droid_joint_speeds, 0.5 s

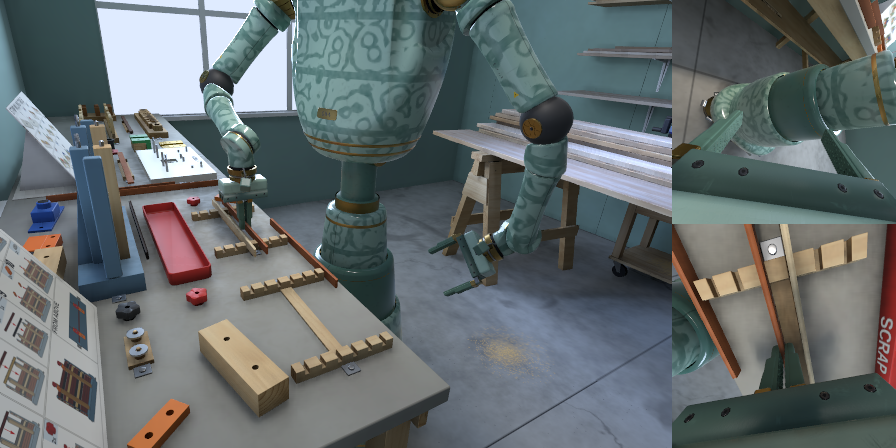R joints 31 33 -80 97 62 -87 24, 284 -145 829, -1 0 -100, 94 -35 -1, 5. L joints 1 45 -111 56 -112 -62 38, -7 276 738, 30 -72 -62, -45 -68 58, 110. Torso joints 502. Base. Camera 898 647 1258, -72 -58 -39, -64 77 4

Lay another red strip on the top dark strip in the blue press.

[0.04, 0.06, 0.02, 0.16, 0.10, -0.14, 0.10, 1.00, 0.00, 0.00, 0.00, 0.00, 0.00, 0.00, 0.00, 0.00, 0.000, 0.000, 0.000, 0.000]
